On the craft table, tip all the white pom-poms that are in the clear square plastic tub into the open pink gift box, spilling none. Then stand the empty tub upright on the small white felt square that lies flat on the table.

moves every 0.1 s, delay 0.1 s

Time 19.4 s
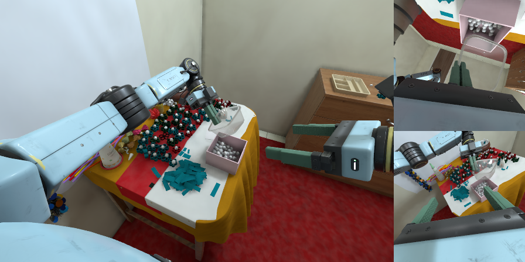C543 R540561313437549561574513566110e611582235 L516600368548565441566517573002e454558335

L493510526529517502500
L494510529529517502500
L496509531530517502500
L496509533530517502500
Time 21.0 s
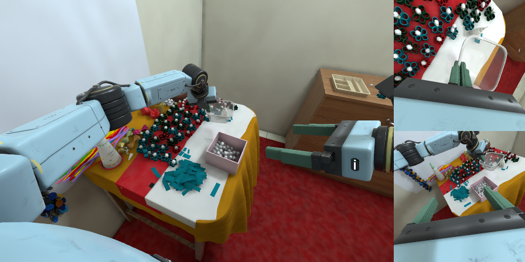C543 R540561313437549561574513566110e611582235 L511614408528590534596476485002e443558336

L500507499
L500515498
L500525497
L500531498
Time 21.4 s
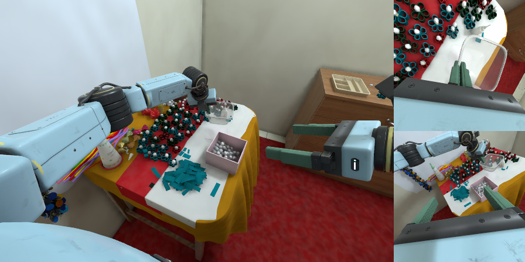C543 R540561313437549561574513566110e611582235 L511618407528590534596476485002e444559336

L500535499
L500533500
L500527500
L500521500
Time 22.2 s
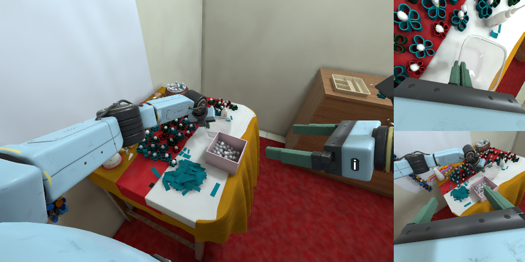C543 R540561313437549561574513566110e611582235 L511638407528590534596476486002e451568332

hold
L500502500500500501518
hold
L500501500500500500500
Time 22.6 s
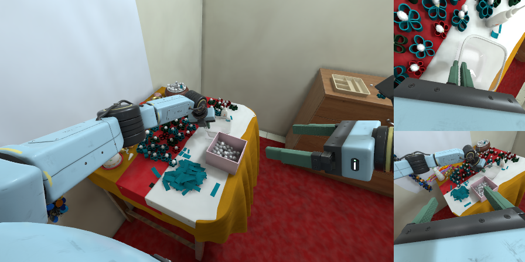C543 R540561313437549561574513566110e611582235 L511639407528590534596476486020e452568332

hold
L499499499
L498493497
L496485495
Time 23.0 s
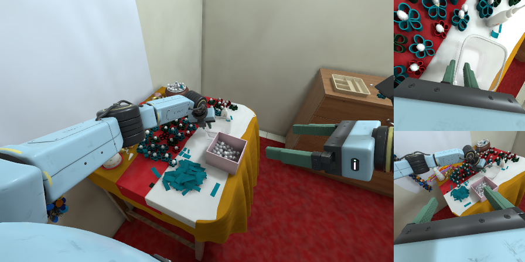C543 R540561313437549561574513566110e611582235 L511638406528590534596476486020e449568332

L493474493
L491464490
L492457490e472488504
L493454491
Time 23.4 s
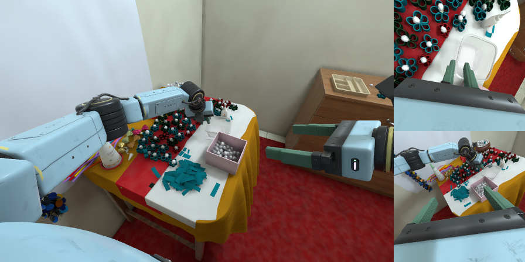C543 R540561313437549561574513566110e611582235 L508623402528590534596476486020e437564334

L494456492
L496462493
L497472496
L498482498
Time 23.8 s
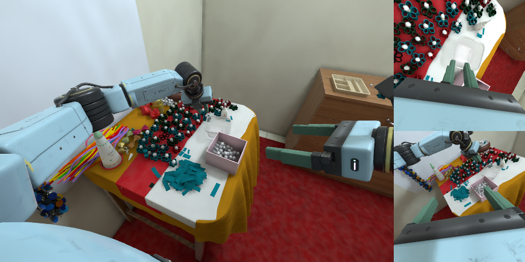C543 R540561313437549561574513566110e611582235 L506608400528590534596476486020e431559335

L500491499
hold
hold
L500500500
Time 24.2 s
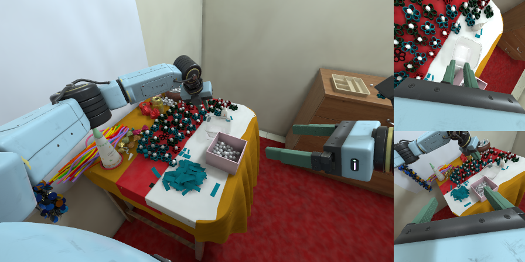C543 R540561313437549561574513566110e611582235 L505605400528590534596476486020e430557336

hold
hold
hold
hold
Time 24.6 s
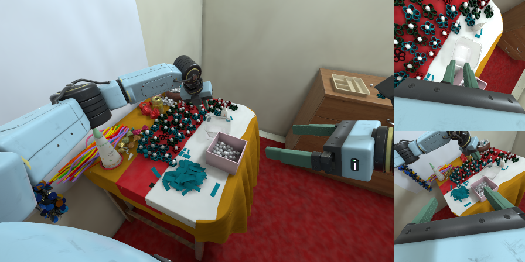C543 R540561313437549561574513566110e611582235 L505605400528590534596476486020e430557336

hold
hold
hold
hold
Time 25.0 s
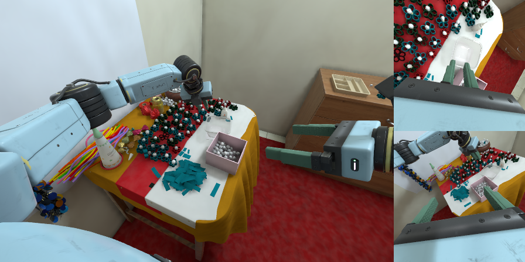C543 R540561313437549561574513566110e611582235 L505605400528590534596476486020e430557336

done
